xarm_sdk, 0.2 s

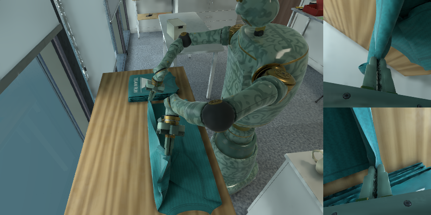R 584 -100 865, 36 6 -93, 92 13 36, 4. L 468 369 957, 13 77 -63, -91 -17 -39, 4. Base. Camera 456 806 1617, 5 -74 -68, -100 -3 -4
right.set_servo_cartesian([584.5, -100.0, 864.9, 158.6, -0.4, 98.5])
right.set_gripper_position(29)
left.set_servo_cartesian([467.7, 369.0, 957.3, -148.4, 42.2, -56.9])
left.set_gripper_position(33)
base.move(0.0, 0.0, 0.0)

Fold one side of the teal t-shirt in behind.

right.set_servo_cartesian([578.3, -100.9, 862.2, 157.2, -0.5, 98.5])
right.set_gripper_position(0)
left.set_servo_cartesian([447.3, 366.5, 946.1, -146.2, 39.3, -52.5])
left.set_gripper_position(44)
base.move(0.1, 0.0, 0.0)
